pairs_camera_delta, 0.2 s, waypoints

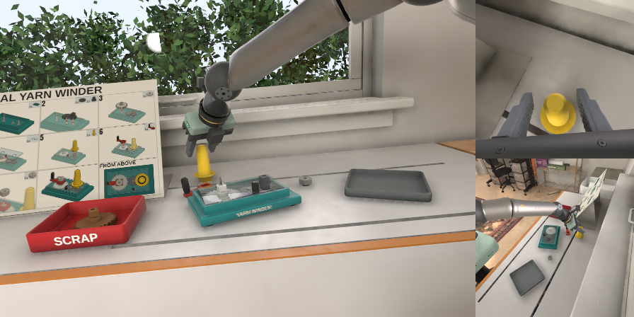R -94 -24 772, -30 58 76, 85 -20 49, 52. Camera 242, -9 -97 -24

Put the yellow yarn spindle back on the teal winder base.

position x=+2 y=+25 z=+6 rotation rx=-0.1 ry=+0.5 rz=+0.1
